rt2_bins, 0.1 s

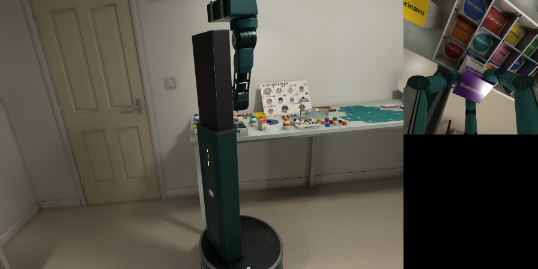R 96 358 983, 0 0 -100, 90 -43 0, 44, tips 0 -28 152, 28 16 151, -27 15 152. Base. Camera -687 -1013 1396, 41 86 -31, 89 -46 -9

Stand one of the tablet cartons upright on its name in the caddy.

0 128 128 121 128 128 128 204 128 128 128 128 127 128 128 128 128 128 128 128
